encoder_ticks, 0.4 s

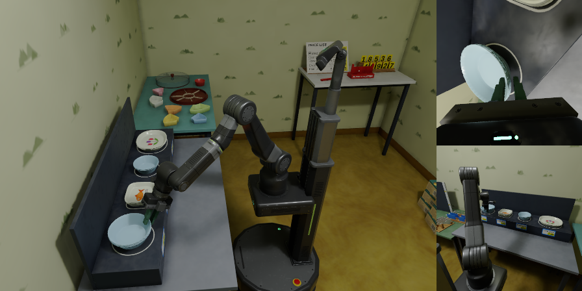R joints -34 43 74 -4 34 97, 656 316 148, 44 25 -86, -75 -43 -50, 18. Torso joints 410. Base. Camera 439 1198 1055, -7 -84 -54, -100 8 -1
1659,2532,2885,2003,2432,3156,18,410,0,0,2048

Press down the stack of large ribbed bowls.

1657,2532,2887,1994,2430,3162,0,410,0,0,2048
